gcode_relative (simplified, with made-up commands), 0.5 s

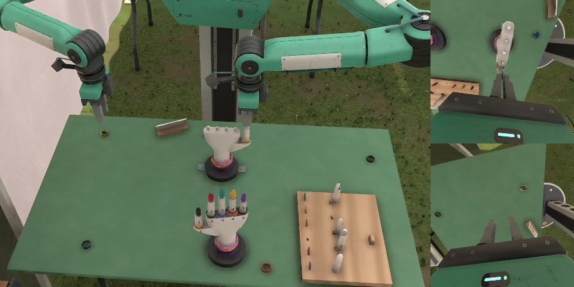R 434 -260 177, -1 1 -100, -100 -8 1, 31. L 419 129 194, -6 -1 -100, -99 -9 6, 5. Base. Camera 1388 207 1094, -69 -12 -71, -16 99 -1

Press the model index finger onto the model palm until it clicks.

T1 G91 G1 X-0.3 Y0.2 Z0.2
T2 G91 G1 X-0.2 Y-0.2 Z9.3 A0.0 B0.0 C0.0 S13.2
